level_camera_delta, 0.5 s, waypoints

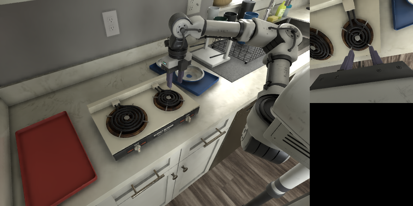R 77 413 553, 0 100 -1, 82 1 57, 45. Base. Camera 585, -1 69 72, 100 1 0

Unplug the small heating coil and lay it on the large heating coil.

R426559588500502500500 B500500500
